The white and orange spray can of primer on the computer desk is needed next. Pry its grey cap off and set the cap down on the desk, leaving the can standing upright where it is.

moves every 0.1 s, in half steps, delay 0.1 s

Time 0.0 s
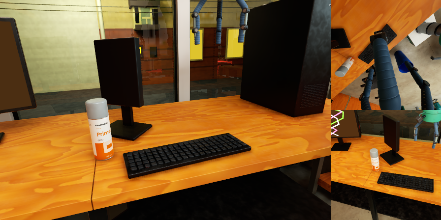C518 R541497411500600500596500527128e642356369

hold
R487502495500498500500
R466504489500492500500
R442510483500488500500
R427512479500484500500
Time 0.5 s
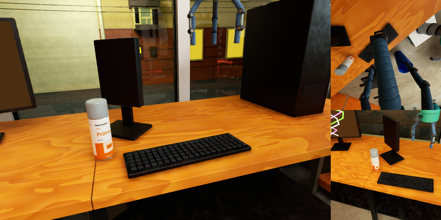C518 R534499408500600500595500532128e637359369

R413512476501482503500
R403514473501480503500
R402516470499480502500
R402516472499480502500
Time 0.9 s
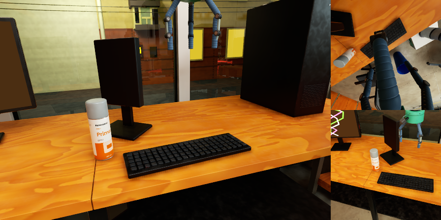C518 R514502403500600500589500546128e622367369

R401516474500480504500
R401518474500478504500
R399522478501478503500
R400524482499480502500
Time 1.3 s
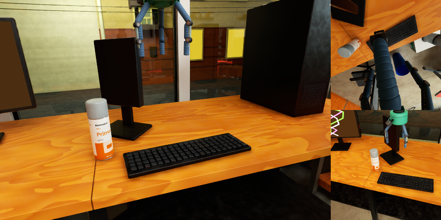C518 R493506398500600501581500559128e606379369

R401526485499480504500
R402530487500478504500
R401534491500478504500
R401538496500480504500
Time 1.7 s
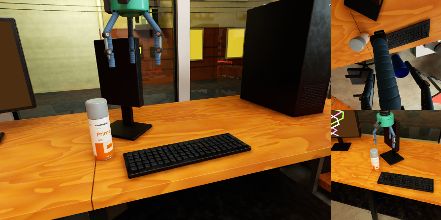C518 R471512395499600501570500571128e590396369

R404540501500480504500
R406542501500480504500
R416540503501486503500
R432532505
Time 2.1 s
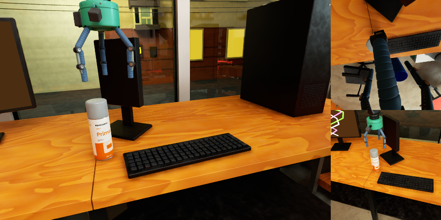C518 R452521395499600501560500580128e575420370

R450522503
R465514502
R480508503
hold
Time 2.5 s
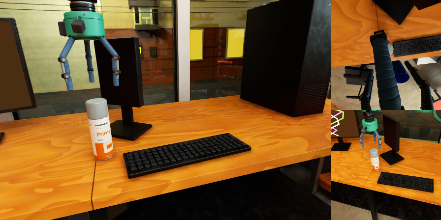C518 R443525395498600501560501580128e569433371

hold
R500496500499500502500
hold
R502504501500500500462
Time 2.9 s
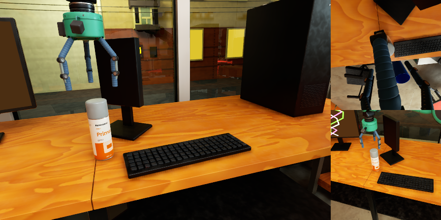C518 R443525395497600501560501580128e570433371

R501520503
R500540504499502497500
R500560504
R500566504499502497500
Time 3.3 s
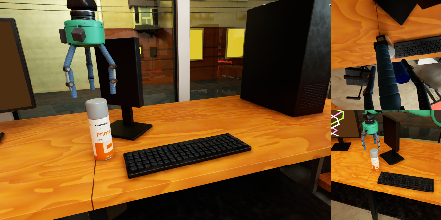C518 R443533396499600500560501580090e568438372

R503558503501502498500
R500546504501502498500
R501530503
R500516500
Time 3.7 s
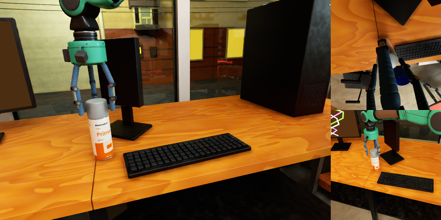C518 R444543397500600500561500579090e566445372

R500506500
hold
R502500501500500500472
hold
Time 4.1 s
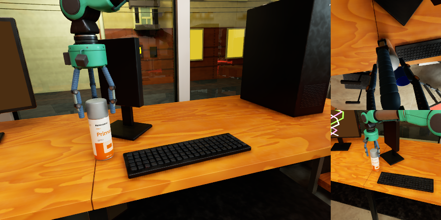C518 R444544397500600500561500579090e566445372

hold
hold
R500498500
hold
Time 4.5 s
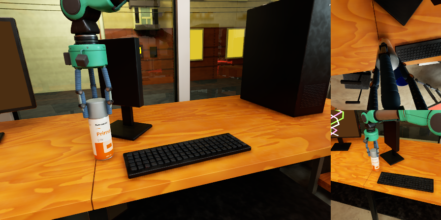C518 R444544397500600500561500579064e567445372

R500500500
R500508500
R500518500
R500528500
R502536501
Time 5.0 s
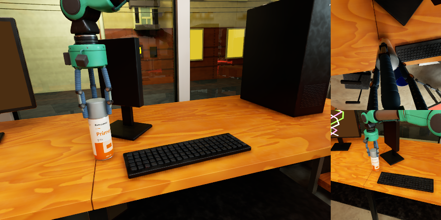C518 R443544397499600500561500579065e566446372

hold
hold
R502526501502500501490
Re500512500
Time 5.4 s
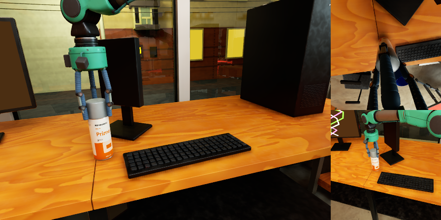C518 R443546397500600500561500579065e566448373

hold
hold
hold
hold
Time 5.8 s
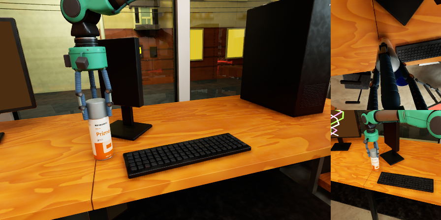C518 R443546397500600500561500579064e566448373

hold
R500530500501500503500
R499540502502500507500
R497542501502500511500
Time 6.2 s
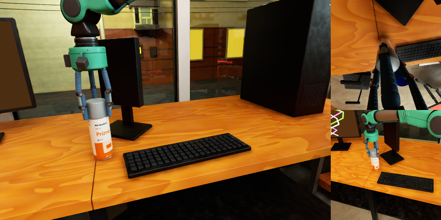C518 R443546397500600500561500579064e566447372

R496542500503500516500
R495544502502500518500
R496544500502500518500
R496544500502500518500
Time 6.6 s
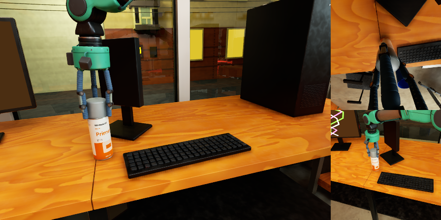C518 R443545397492600501561504579064e570437372

R496546500503500516500
R496546500501500513500
R496548500
hold
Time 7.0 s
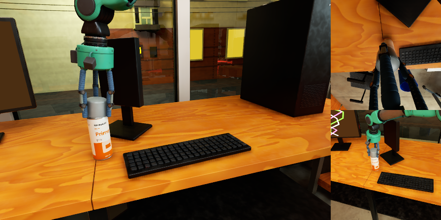C518 R443545397485599502561507579064e572432372

hold
R497532501
R498518499500500504500
R500504500500500500500
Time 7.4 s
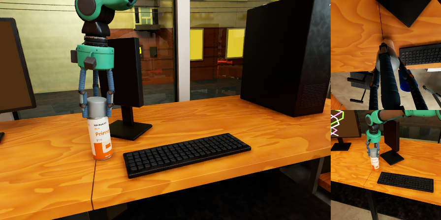C518 R443545397485599502561508579064e572431372

R500488500
R500470500501500498500
R501454498500500496500
R503444492499500491500
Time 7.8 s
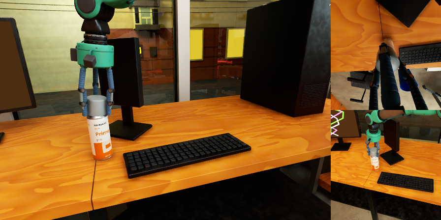C518 R443540397487599502561507579064e573429371

R506440483499500487500
R511454453497500484500
R515488425497500484500
R518508411
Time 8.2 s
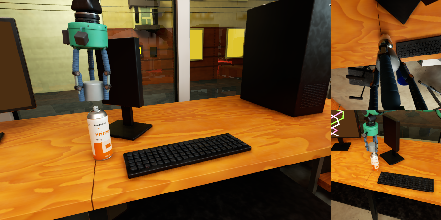C518 R445531390496600500562502579064e571430367

R519510409
R518510417
R514514428
R509510446
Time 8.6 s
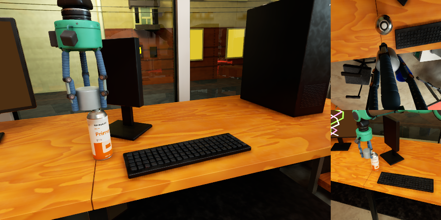C518 R448533371498600501562501579064e572424358

R508506460
R504502478
hold
hold
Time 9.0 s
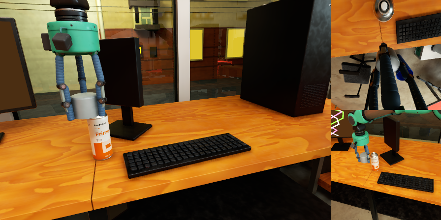C518 R449534364498600500562501579064e573423355

hold
R500524500
R500548500
R502574501
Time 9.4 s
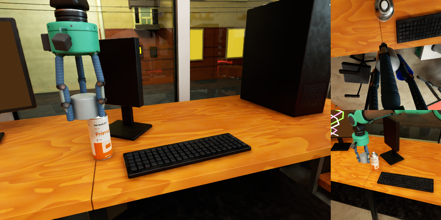C518 R450538364498600500562501579064e572426355

R500578500
R500588500
R500592500
R502592501
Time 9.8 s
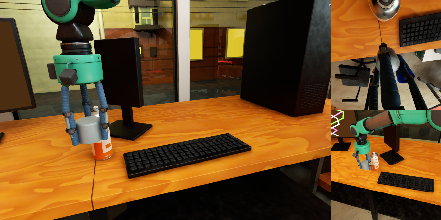C518 R449556364499600500562501579064e568436355

R500586500
R500582500
R500570500
R500554500
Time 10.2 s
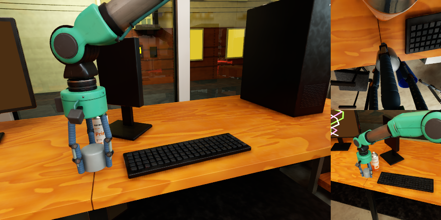C518 R449574364499600500562501579064e566448356

R502542501
R500526500
R500512500500500500526
R501504498
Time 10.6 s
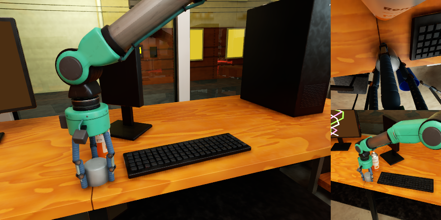C518 R449582364499600500562501579064e565452356

hold
hold
hold
hold
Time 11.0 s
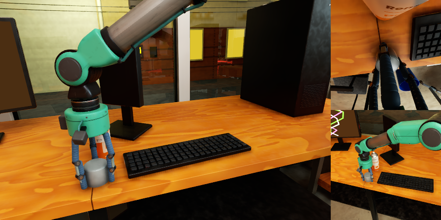C518 R449583364499600500561500579084e565453356

hold
hold
hold
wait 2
R500480500
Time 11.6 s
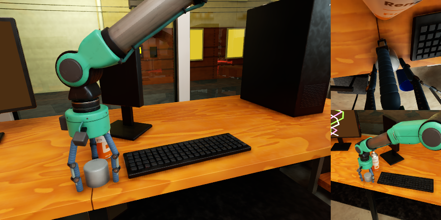C518 R450583364499600500562501579090e565452356

R500458500
R499434502
R502424501
R500414500
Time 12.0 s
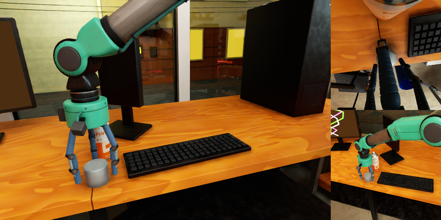C518 R449573364498600500562501579090e567443356

R501410498
R500414500
R502420501
R500432500
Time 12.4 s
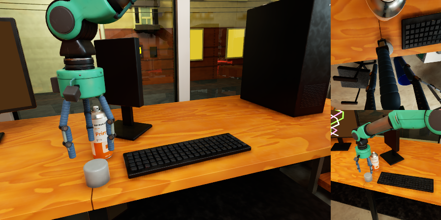C518 R450554364498600500562501579090e570432355

R500448500
R500474500
hold
hold
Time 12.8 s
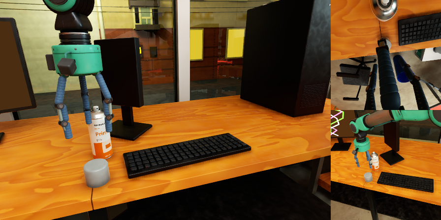C518 R449545364498600500562501579090e571429355

hold
hold
hold
hold
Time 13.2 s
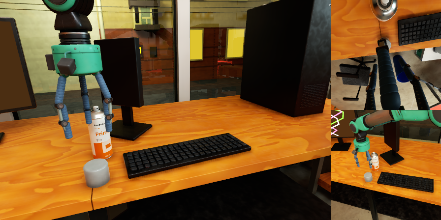C518 R449545364499600500562501579090e571429355

hold
hold
hold
hold
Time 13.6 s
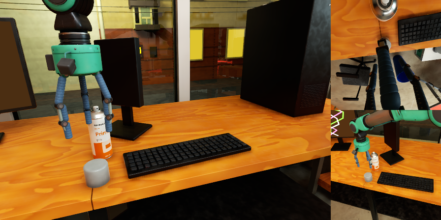C518 R449545364499600500562501579090e571429355

hold
hold
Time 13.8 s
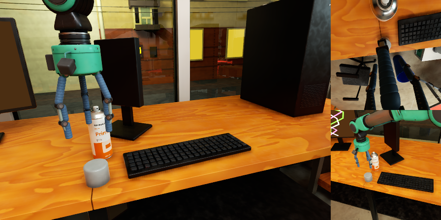C518 R449545364499600500562501579090e571429355

hold
hold
hold
hold
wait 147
done
